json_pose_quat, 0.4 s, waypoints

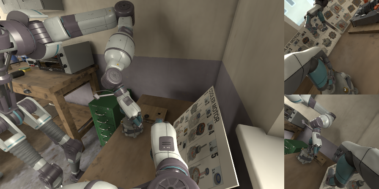R 771 -63 168, -9 56 -82, -14 81 57, 19, tips 24 31 133, 25 86 135, 8 54 93. L 621 83 80, 9 16 -98, -87 50 0, 0, tips 24 -46 133, 27 -71 136, 9 -55 81. Base. Camera 811 -359 535, -27 82 -51, 96 28 -4
{"right": {"position": [0.771, -0.063, 0.168], "rotation": [0.024, 0.081, -0.951, -0.296], "gripper": 0.019, "thumb": [0.024, 0.031, 0.133], "index": [0.025, 0.086, 0.135], "middle": [0.008, 0.054, 0.093]}, "left": {"position": [0.621, 0.083, 0.080], "rotation": [0.079, -0.500, 0.861, 0.044], "gripper": 0.000, "thumb": [0.024, -0.046, 0.133], "index": [0.027, -0.071, 0.136], "middle": [0.009, -0.055, 0.081]}, "base": [0.000, 0.000, 0.000]}

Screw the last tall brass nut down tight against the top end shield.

{"right": {"position": [0.771, -0.064, 0.169], "thumb": [0.024, 0.030, 0.133], "middle": [0.008, 0.055, 0.093]}, "left": {"position": [0.618, 0.083, 0.078], "rotation": [0.058, -0.725, 0.684, 0.061], "gripper": 0.001, "thumb": [0.024, -0.042, 0.133], "index": [0.027, -0.074, 0.135]}, "base": [0.000, 0.000, 0.001]}
